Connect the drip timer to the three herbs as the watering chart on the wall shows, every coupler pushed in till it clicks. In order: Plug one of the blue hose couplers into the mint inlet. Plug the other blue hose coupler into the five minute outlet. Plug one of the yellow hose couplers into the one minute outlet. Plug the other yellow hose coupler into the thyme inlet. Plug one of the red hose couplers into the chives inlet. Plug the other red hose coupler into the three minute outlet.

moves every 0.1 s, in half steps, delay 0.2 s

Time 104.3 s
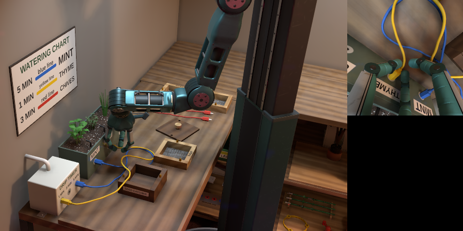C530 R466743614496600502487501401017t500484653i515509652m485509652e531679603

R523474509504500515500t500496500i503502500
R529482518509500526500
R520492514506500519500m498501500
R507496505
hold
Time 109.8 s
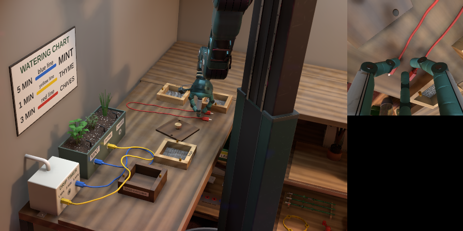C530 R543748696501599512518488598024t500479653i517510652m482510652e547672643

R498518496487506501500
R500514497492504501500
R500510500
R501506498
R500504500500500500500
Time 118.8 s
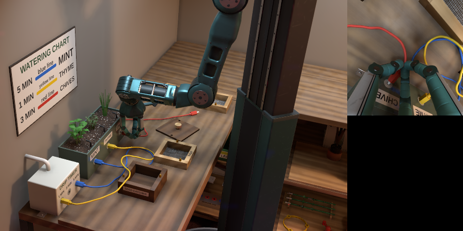C530 R477744638506600498483499401001t500487654i506503653m494503653e534680608

R492494504t500517491i483490488m518490487
R489496505t500519490i480489486m520488485
Rt500521488i478487483m523487482
Rt500523487i476486481m525486480
Rt500525485i473485478m527484478
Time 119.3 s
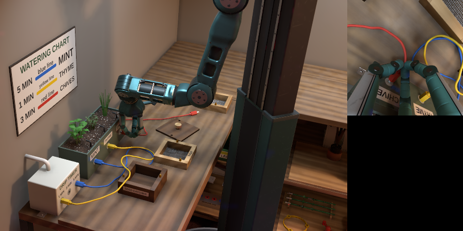C530 R476743639506600498483499401000t500487654i506503653m495503653e534679608

hold
R490498503
R486498502501500506500
R482498505503500510500
R478496507503500510500
R478496507504500508500
R474496506503500510500
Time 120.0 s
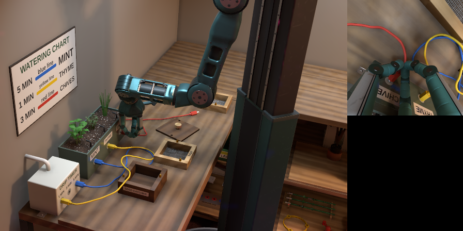C530 R475743639503600498483499401000t500488653i506503653m495503653e534679608

R470496508504498512500
R466496510504498512500
R463496511504500512500
R463494511
hold
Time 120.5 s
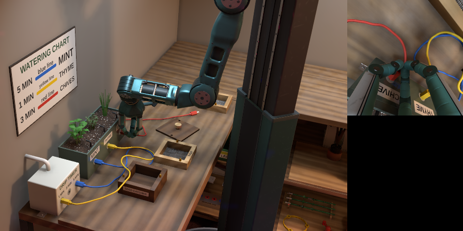C530 R474744639500600500484500401000t500488653i506503653m495503653e535680608

hold
R478494507
R484496506
R489498505
R495498504
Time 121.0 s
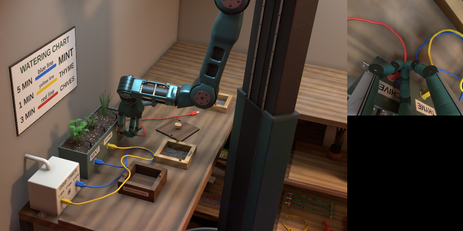C530 R474744639497600501484500401000t500488653i506503653m495503653e536680607

R499498502
R504498501i474485479
Rt500518489i481489485m518489485
Rt500506496i496498495m503498495
Rt500497499i507504500m492504500
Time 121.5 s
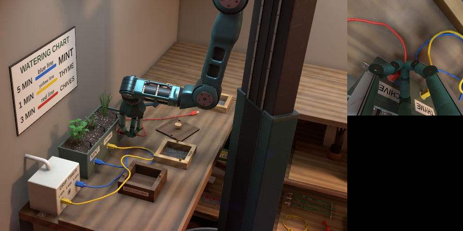C530 R474744639495600501484500401000t500488653i506503653m495503653e538680607

Rt500496499i508505500m491505500
Ri509505501m490506501
Ri505503501
Ri501501500m498501500
R504498498
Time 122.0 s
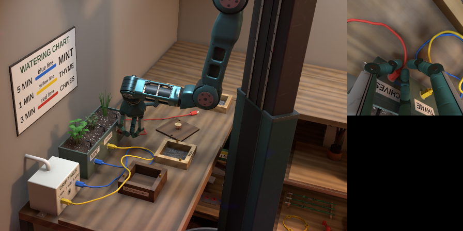C530 R474743639495600501484500401013t500484652i513507652m488507652e539680607

R510484497m501499500
R515472496500500503500t500496500i503502500m497501500
R523476509505500513500
R528484520510500524500
R521492515508500520500
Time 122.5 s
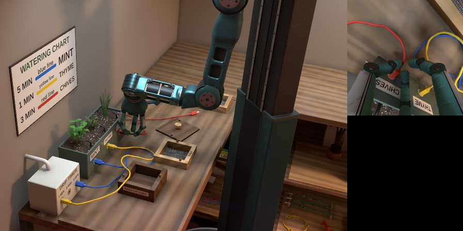C530 R477739639493600502484501401019t500482652i515509652m484509652e544681606

hold
hold
hold
R497500500
hold
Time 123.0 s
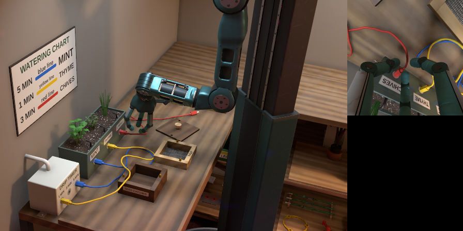C530 R480738641482598506484503401024t500480652i518510652m482510652e551681604

R500498500
hold
hold
hold
R502498501500514500500
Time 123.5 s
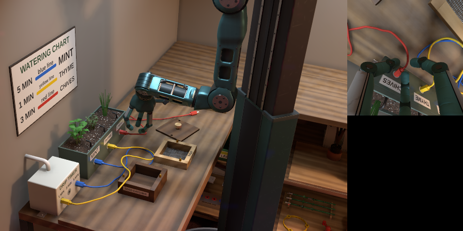C530 R480738642482598506484503401024t500480652i518510652m482510652e551681604

R506494502499530502500
R513494506499542502500
R519494511500550503500
R526494518499556504500
R534496524500558507500
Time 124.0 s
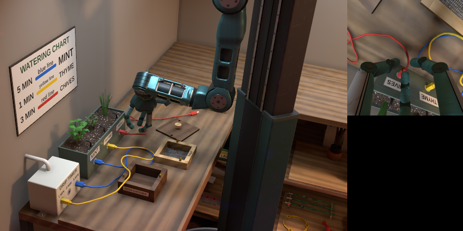C530 R482737643483598510460502408024t500480652i518510652m482510652e548681605

R543496530501558508500
R549496535501560508500
R554498538500560510500
R557500540501558513500
R559500544501556513500
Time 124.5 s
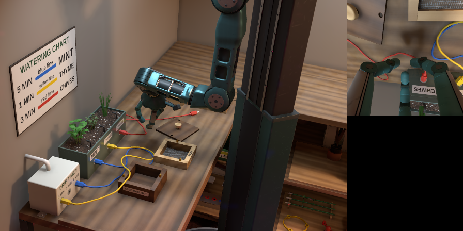C530 R491736650483597519421498439024t500480652i518510652m482510652e549681605

R563500547500558514500
R566500549501558516500
R568502550501556516500
R566502552500556517500
R566502552499556519500
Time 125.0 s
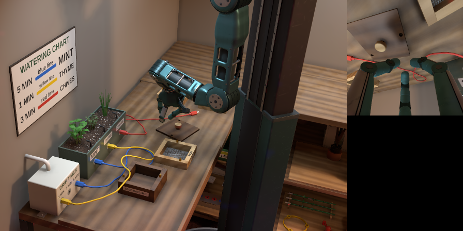C530 R508736662483594529402486490024t500480652i518510652m482510652e551681602

R566502552499558519500
R566504552500556517500
R565506550500556517500
R561508548499556519500
R557506548499556519500
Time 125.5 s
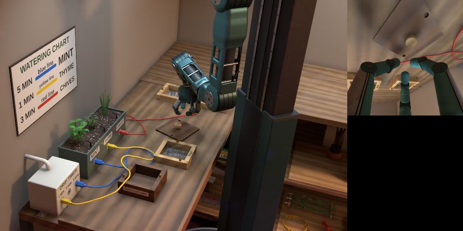C530 R526736677484592537414469541024t500480652i518510652m482510652e549681603

R552508544497556518500
R546510539497558518500
R539510535497558518500
R529510528497554515500
R521512519498550513500
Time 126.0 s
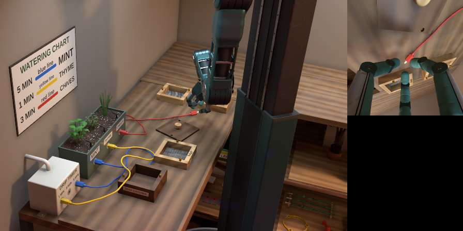C530 R542739689489590543455457578024t500480652i518510652m482510652e547680613

R511512512499544509500
R504510508498534506500
R500506503499520504500
hold
hold
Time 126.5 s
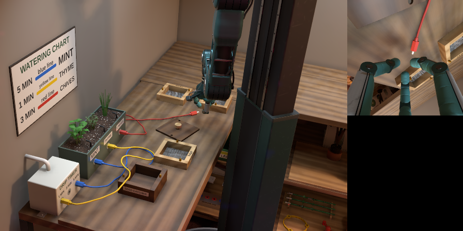C530 R547742694499590544499456590024t500480652i518510652m482510652e548679619

hold
hold
R475504507492490497500
R454508517482482495500
R449510520477478494500
R451512517479476495500
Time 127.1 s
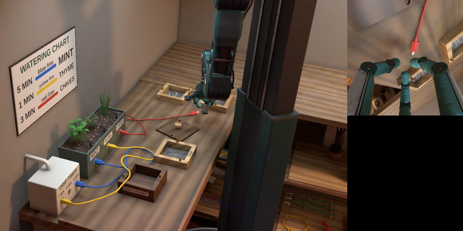C530 R545742695499591542497458591024t500480652i518510652m482510652e548679621

R458512514480476493500
R465510512480476493500
R471512509479476495500
R479512509476476496500
R487512508477476494500
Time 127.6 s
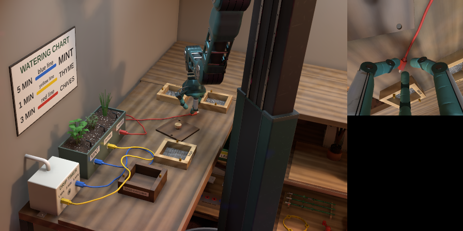C530 R533746699498597523475478594024t500480652i518510652m482510652e542674638

R491514506480480493500
R494520501488488496500
R498522499
R502520497
R502514497
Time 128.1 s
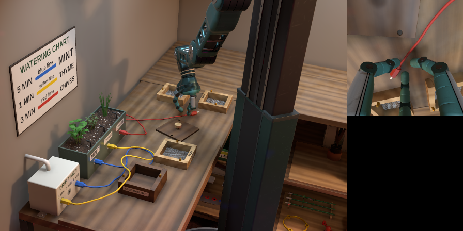C530 R529750700500600504457496590024t500480652i518510652m482510652e536663655

R501508498
hold
Rt500499501
Rt500501501i498499500m502499500
Rt500503500i496498500m503498500
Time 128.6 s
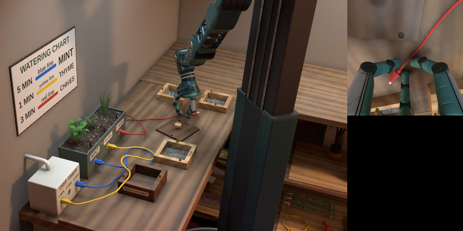C530 R529753699500600504457496590023t500480652i518510652m482510652e535661658

Rt500504500
Rt500504500i496498500m504498500
Rt500504500i496498500m504498500
Ri496498500m504498500
Rt500504500i496498500m504498500
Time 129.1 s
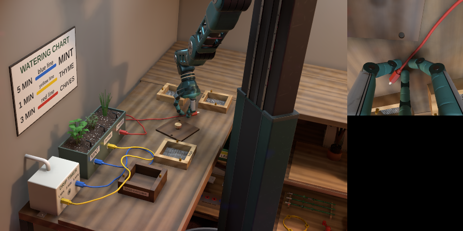C530 R529753699500600504457497590014t500484652i513507652m487508652e535661658

Rt500503501i496498500m504498500
Rt500503501i496498500m504498500
Rt500504500i495497500m504498500
Rt500505500i495497500m505497500
Rt500506499i494496499
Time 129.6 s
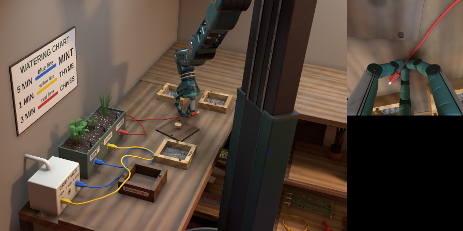C530 R529753699500600504457496590006t500487653i510506653m491505653e535661658

Rt500507499i493496499m506497499
R502508501t500502498i492496498m507496498
Rt500502498i496498498m508496498
Rt500512494i486492491m513493492
Rt500521490i478487484m521488484
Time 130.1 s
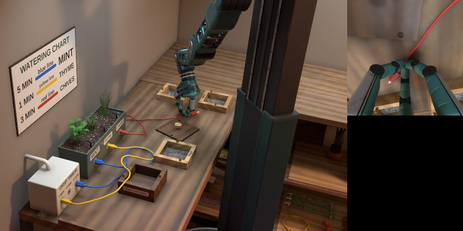C530 R529752700499600504456496590001t500487654i506504654m494503654e535660659

Rt500527485i471483476m528484476
hold
hold
hold
hold
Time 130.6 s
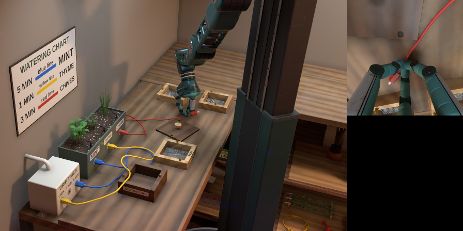C530 R529753700500600504457496590000t500489653i505503653m495503654e535660659

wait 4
R501504498499500502500
R504492498494500508500
R510478500490500518500
R517466500489498522500t500520489i478487483m522488483
R527466497488498521500t500514493i485491490m514492490
R526482494491500513500
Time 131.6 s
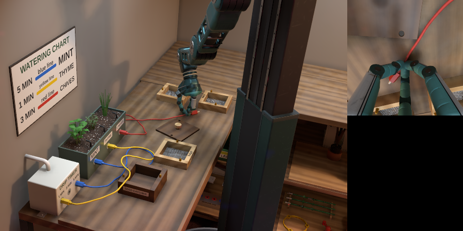C530 R530749700491600499457497590000t500489653i505503654m495503654e539662658

R523502494
R519518494500500500500
R513526495
R510524497
R506516499
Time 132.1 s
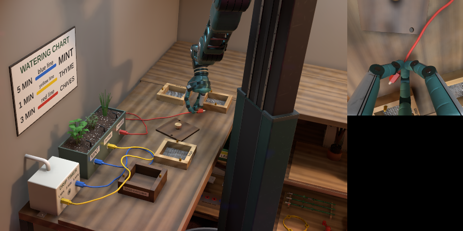C530 R536748698483598494456498590000t500489653i506503654m494503654e543661659

R500508500t500508495i491495493m508495493
Rt500498498i503502497m497502497
Rt500491499i511506499m489506499
Rt500491500i512507500m488507500
R501500498t500492500m489506501
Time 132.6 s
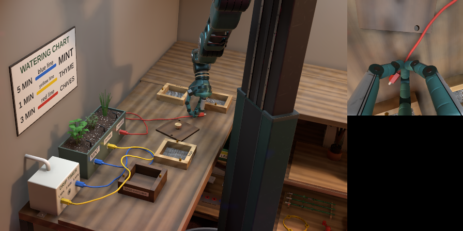C530 R537752698483598494456498590002t500488652i507504652m493504652e544659662

Rt500497500m495503501
hold
R500500500501502498500
R497502500504506488500
R494506501506508477500
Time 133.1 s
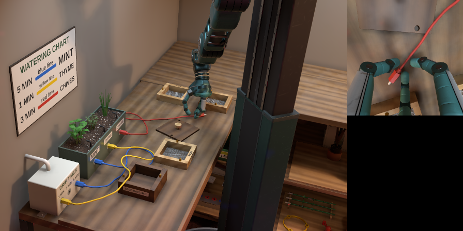C530 R537752698483598494457498590025t500479652i518510652m482511653e544659661

R493506500506510477500
R493506500505508482500
R497504500502504490500m501500500
R500502500501502496500
hold
